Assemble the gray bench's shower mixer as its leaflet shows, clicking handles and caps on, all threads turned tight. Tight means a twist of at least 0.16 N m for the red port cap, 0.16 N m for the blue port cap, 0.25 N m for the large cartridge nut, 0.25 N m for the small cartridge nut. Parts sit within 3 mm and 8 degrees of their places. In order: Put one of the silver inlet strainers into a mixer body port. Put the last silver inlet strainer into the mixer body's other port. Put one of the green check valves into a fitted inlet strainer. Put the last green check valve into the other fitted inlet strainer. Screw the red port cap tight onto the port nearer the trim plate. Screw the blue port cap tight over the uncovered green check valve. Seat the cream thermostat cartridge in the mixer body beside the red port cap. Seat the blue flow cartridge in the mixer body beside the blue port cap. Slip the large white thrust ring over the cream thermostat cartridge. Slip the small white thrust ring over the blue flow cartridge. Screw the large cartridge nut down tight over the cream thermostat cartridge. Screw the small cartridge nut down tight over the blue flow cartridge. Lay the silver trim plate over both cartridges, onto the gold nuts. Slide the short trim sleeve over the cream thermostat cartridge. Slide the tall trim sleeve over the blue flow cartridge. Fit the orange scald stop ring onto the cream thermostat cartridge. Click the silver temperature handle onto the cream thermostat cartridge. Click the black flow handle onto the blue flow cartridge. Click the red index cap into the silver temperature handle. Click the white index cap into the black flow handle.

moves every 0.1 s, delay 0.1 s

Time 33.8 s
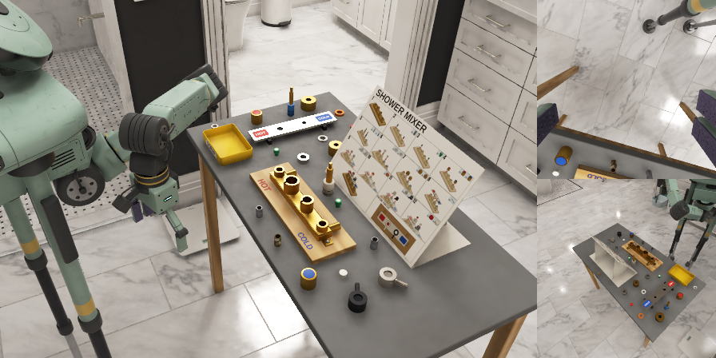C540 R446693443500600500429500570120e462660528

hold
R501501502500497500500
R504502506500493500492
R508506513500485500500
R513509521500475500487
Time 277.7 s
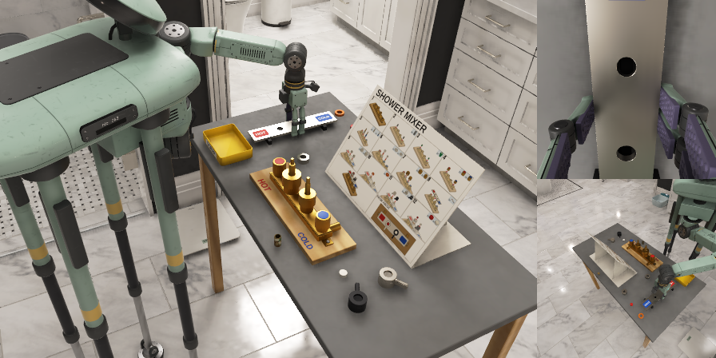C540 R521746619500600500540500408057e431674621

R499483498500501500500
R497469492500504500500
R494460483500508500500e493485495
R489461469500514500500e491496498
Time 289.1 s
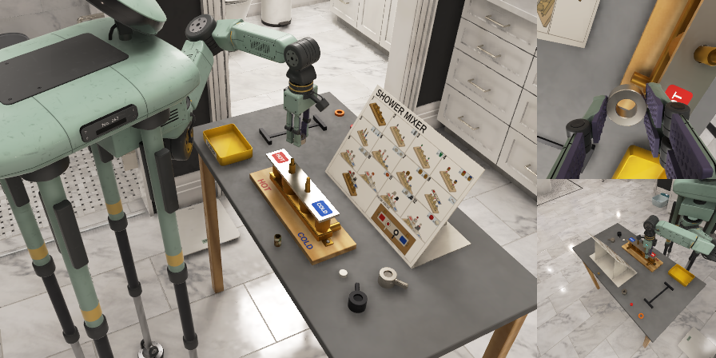C540 R521711554501600501432501426036e456666615

R490482457499516501500e528491487
R492494466499513500500
R495509477500508500500
R497520487500504500500
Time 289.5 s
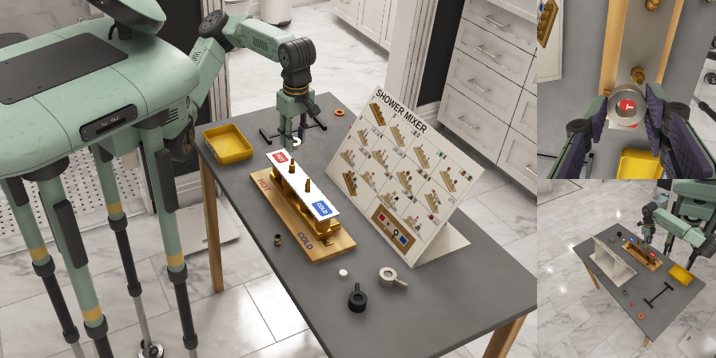C540 R517704536500600501417501445036e469661609

R499522495
R500518499499501500500
R500510500
R500504500
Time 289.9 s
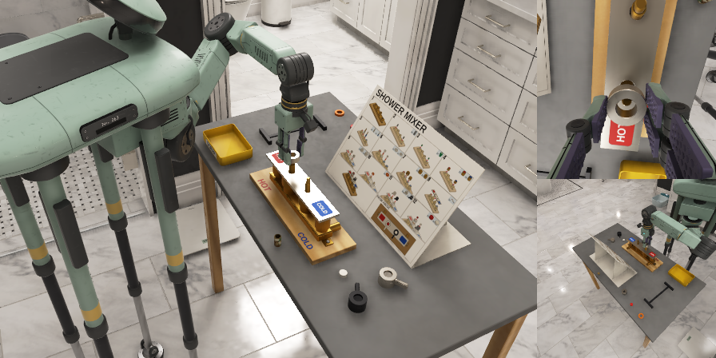C540 R516712534500600500415500447036e470664610

hold
R500500500
hold
R500502500
R499505500
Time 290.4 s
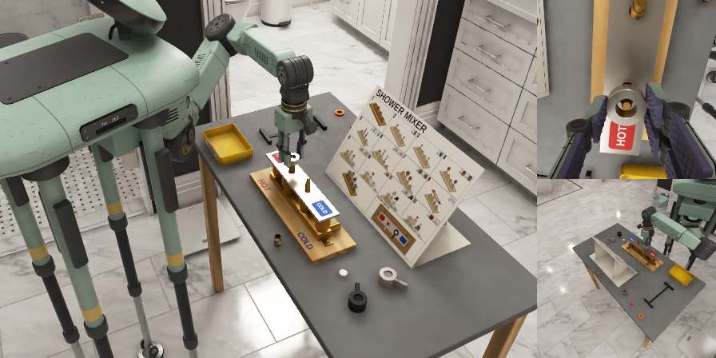C540 R516712533500600500415500447036e470664610

R499506500
R500506500
R500506500
R500506500
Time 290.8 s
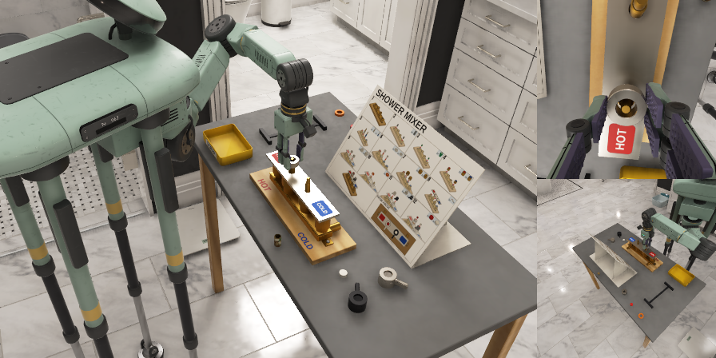C540 R516715533500600500415500447036e470665610

R500506500
R500506500
R500506499
R500506500
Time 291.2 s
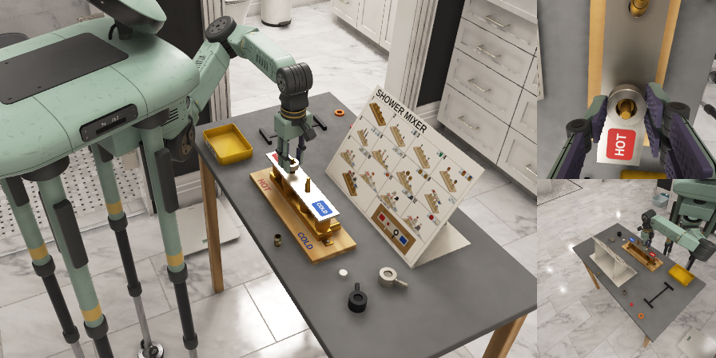C540 R516718533500600500415500447036e470666611

R500506500
R500506500
R500506500
R500505500
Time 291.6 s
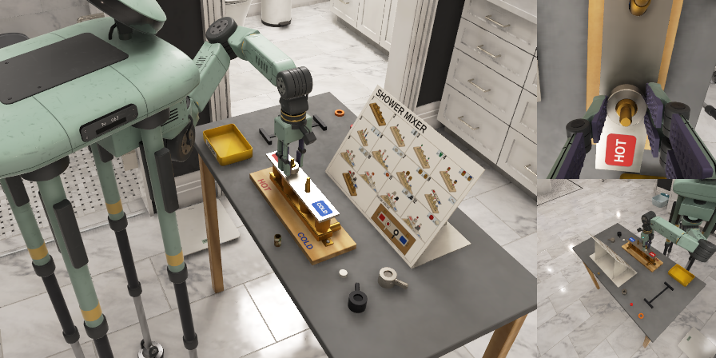C540 R516720533500600500415500447036e470667611

R500503500
R500502500
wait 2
R500501500500500500511
hold
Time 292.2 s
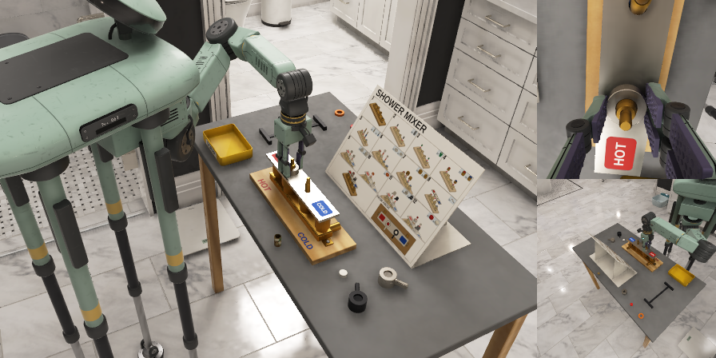C540 R516721533500600500415500447036e470667611

hold
hold
hold
hold
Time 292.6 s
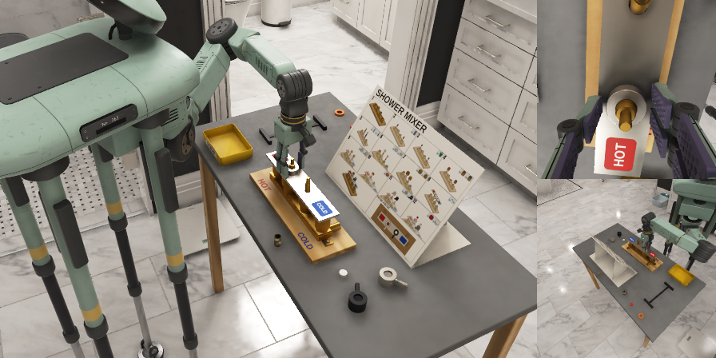C540 R516721533500600500415500447048e471667611

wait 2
R500491500
R500480500
R503465503500499500500
R508456509500496500500
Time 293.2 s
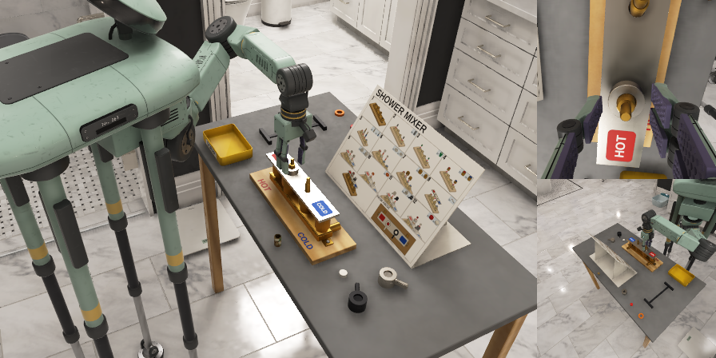C540 R516716533500600500415500447047e470666611

R518458520500492500500
R528465531500488501500
R535470539500485501500
R538470542500483500500
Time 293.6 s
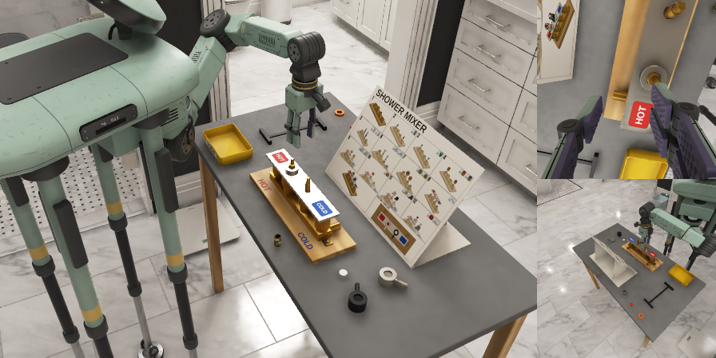C540 R526698545500600500425499434047e467659609

R539471543501482500500
R538472542501483500500
R539472543501483499500
R539472543501483499500
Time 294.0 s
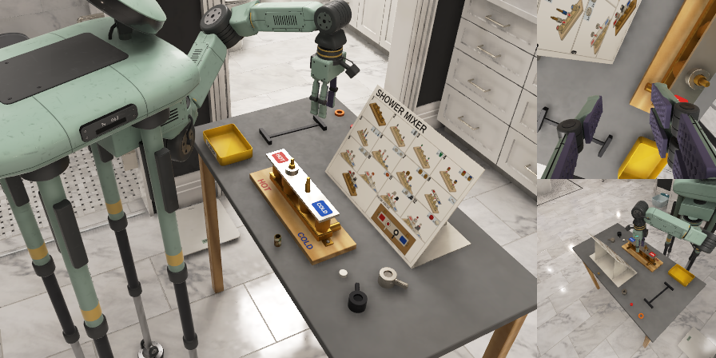C540 R542686562499600499443499418047e469655606

R540474544501482499500
R542477544501482500506
R543484545501482500500
R544490546501481499509
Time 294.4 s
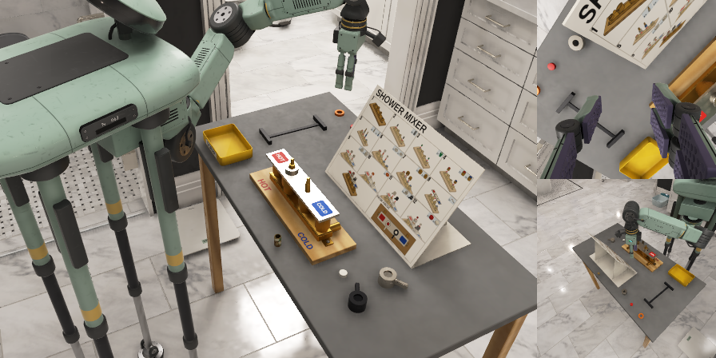C540 R559677580499600499465498406054e479652598

R542500544502482499500
R541510541502483499504
R532526531502487499500
R522538522502490499500
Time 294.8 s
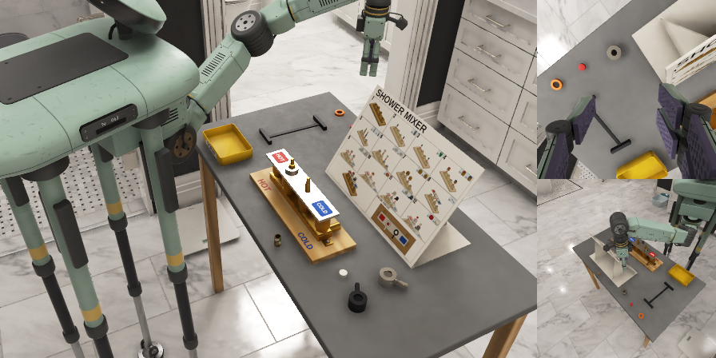C540 R574680595499600499487499401061e492655589

R512545513
R505545505
R502545501
R500545501
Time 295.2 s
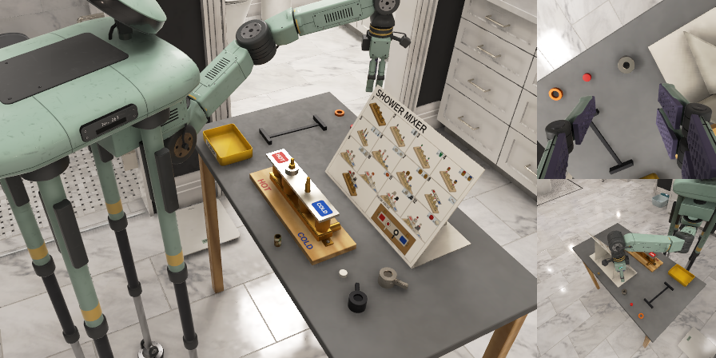C540 R577698598500600500491500400061e491663596

R500545501
R500543500
R500544499
R500544500
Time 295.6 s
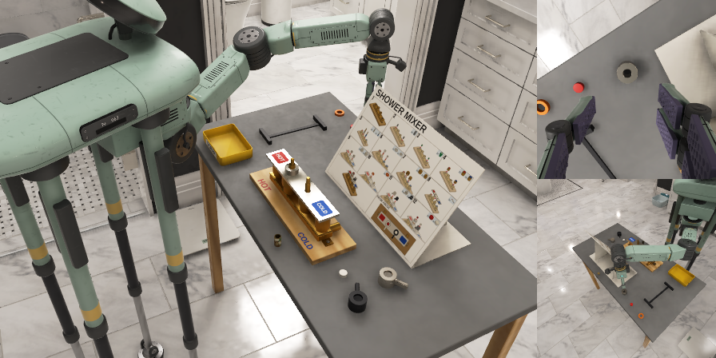C540 R577714599500600500491500400061e489669600

R500544500
R500542500
R500535500
R500525500
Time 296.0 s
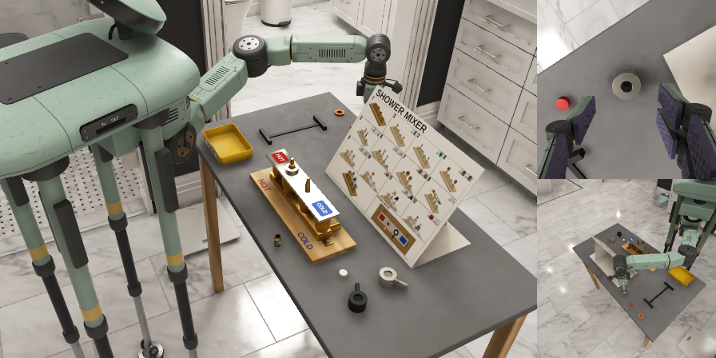C540 R577732599499600500491500400061e488677605

R500513500
R500505500
hold
hold
R500505500499499500496
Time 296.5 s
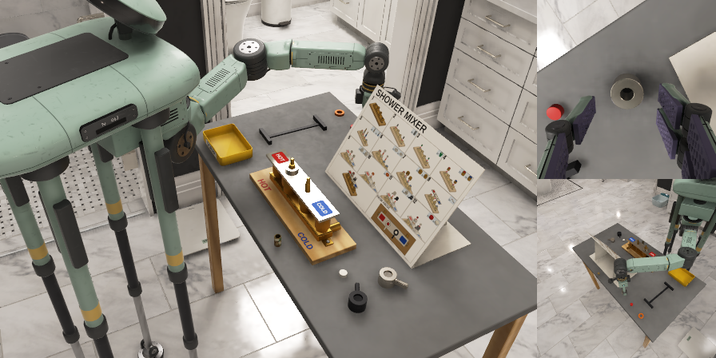C540 R577737599500600500491500400061e487680606

R500511499499499500490
R501518500500500500500
R501521500501501500493
R500520499
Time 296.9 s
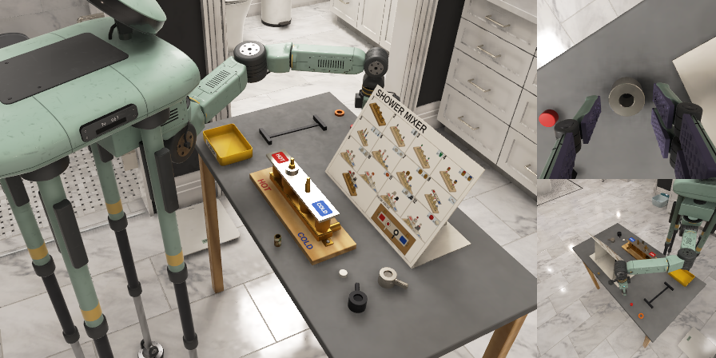C540 R577742599500600500492500400050e487682606

R500515499500500500500
R500508500
hold
hold
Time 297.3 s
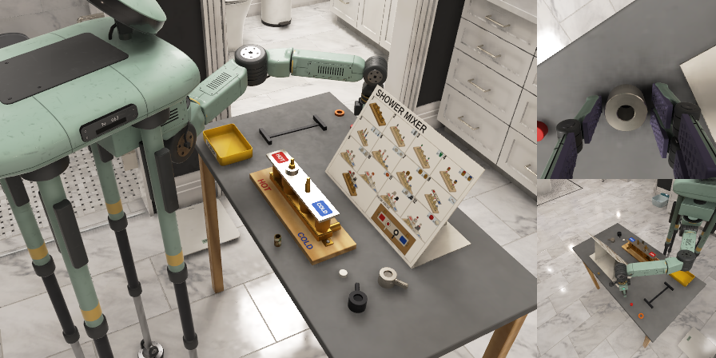C540 R578747598500600500492500400049e488685607

R500500500500500500482
hold
hold
hold
